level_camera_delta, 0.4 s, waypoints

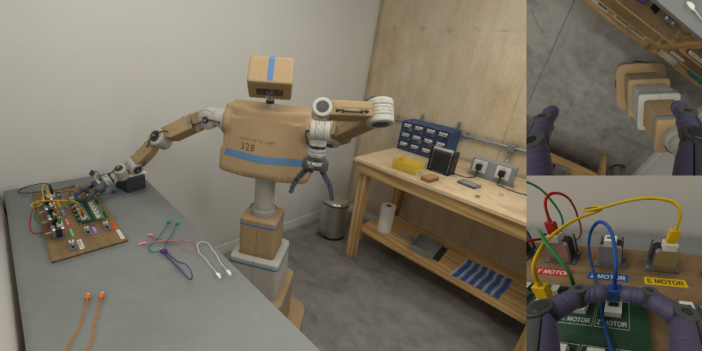R -829 760 1418, -69 37 -62, -67 1 75, 10, tips 0 -14 130, 0 13 130. L 207 520 1115, 0 100 0, -95 0 30, 126, tips 0 75 146, 0 -74 147. Base. Camera 814, 2 38 92, 100 -6 0

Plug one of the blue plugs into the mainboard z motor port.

R501506501500500501490t500515490i500476483 L500500500500500500500 B500500500
